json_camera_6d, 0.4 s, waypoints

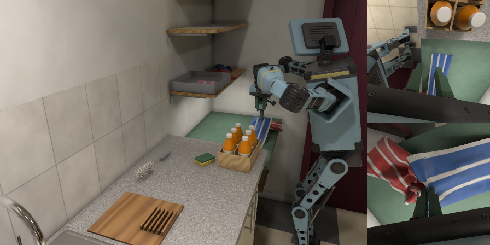R 568 -37 2105, 8 88 47, -45 45 -77, 4. L 418 -83 1562, 12 86 49, -83 -19 53, 26. Base. Camera 1659, -2 -93 -36
{"right": {"position": [0.568, -0.037, 2.105], "rotation": [0.888, 0.150, -0.434, -0.452, 0.453, -0.768], "gripper": 0.004}, "left": {"position": [0.418, -0.083, 1.562], "rotation": [-0.550, 0.470, -0.691, -0.827, -0.191, 0.529], "gripper": 0.026}, "base": [0.000, 0.000, 0.000]}

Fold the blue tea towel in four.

{"right": {"position": [0.594, -0.041, 2.114], "rotation": [0.888, 0.148, -0.436, -0.451, 0.461, -0.764], "gripper": 0.002}, "left": {"position": [0.417, -0.083, 1.563], "rotation": [-0.550, 0.470, -0.691, -0.827, -0.190, 0.529], "gripper": 0.026}, "base": [0.020, 0.017, -0.001]}
